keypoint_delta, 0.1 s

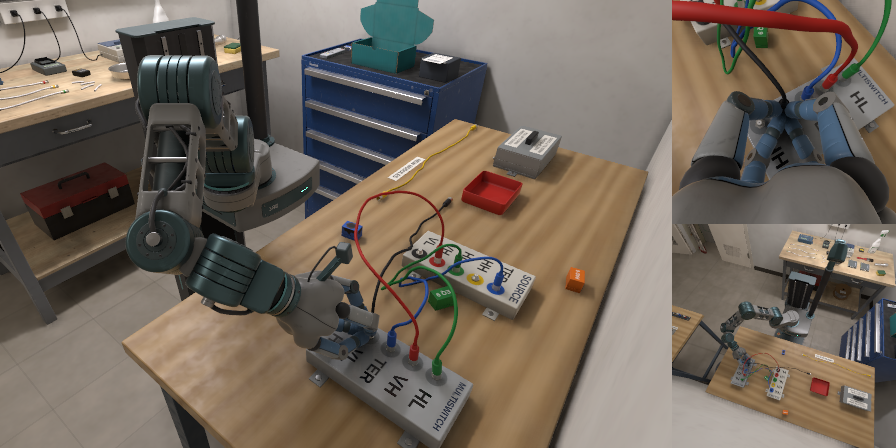R 52 526 448, 69 68 25, -18 49 -85, 7, tips 0 -16 155, 15 0 154, 0 10 157, -6 0 156. Base. Camera 583, 1 58 81, 100 -2 0

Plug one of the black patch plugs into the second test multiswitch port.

R502508500497505494500499506t500531477i456499456m500451446r547500447 B500500500
